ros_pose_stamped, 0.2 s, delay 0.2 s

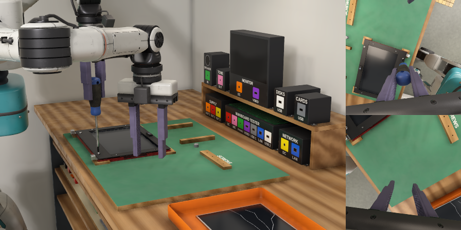R 395 -332 98, 0 0 -100, 82 -57 0, 50. L 308 -102 193, 0 0 -100, -85 -52 0, 31. Base. Camera 112 -1463 489, 28 93 -25, 96 -29 -2
right_pose: {position: {x: 0.3946, y: -0.3320, z: 0.0981}, orientation: {x: 0.885, y: 0.465, z: 0.001, w: 0.001}}
right_gripper: {position: 0.0498}
left_pose: {position: {x: 0.3079, y: -0.1019, z: 0.1930}, orientation: {x: 0.872, y: -0.489, z: 0.001, w: 0.000}}
left_gripper: {position: 0.0310}
base: {forward: 0.0000, left: 0.0000, turn_left: 0.000}

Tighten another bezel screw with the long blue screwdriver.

right_pose: {position: {x: 0.3946, y: -0.3320, z: 0.0983}, orientation: {x: 0.885, y: 0.465, z: 0.001, w: 0.001}}
left_pose: {position: {x: 0.3074, y: -0.1036, z: 0.1934}, orientation: {x: 0.999, y: -0.046, z: 0.000, w: 0.001}}
left_gripper: {position: 0.0004}
